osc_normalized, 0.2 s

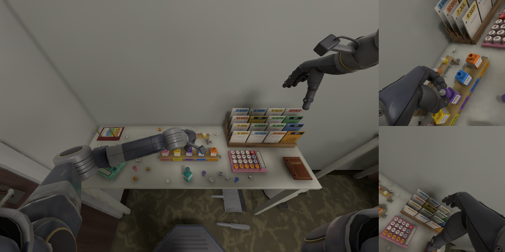R 484 -343 434, 0 0 -100, 100 0 0, 96, tips 15 -12 123, 21 106 124, 4 106 125, -13 107 122, -28 104 102. L 500 0 107, 4 5 -100, -90 43 -2, 19, tips 14 -29 124, 24 -63 125, 6 -63 125, -10 -43 56, -22 -41 51. Base. Head 0 48. Camera 113 -1 695, 67 0 -74, 0 -100 0

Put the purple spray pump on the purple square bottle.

[0.000, 0.000, 0.000, 0.000, 0.000, 0.000, -1.00, 0.000, 0.000, 0.000, 0.000, 0.000, 0.000, 0.000, 0.000, 0.000, 0.000, 0.000, 0.000, 0.000, 0.000, 0.000, 0.001, 0.000, -0.021, 0.001, 0.000, -0.006, 0.90, 0.001, 0.007, 0.003, 0.002, -0.007, 0.002, 0.000, 0.000, 0.000, 0.001, 0.002, 0.007, 0.000, 0.000, 0.000, 0.000, 0.000, 0.000, 0.000, 0.000]
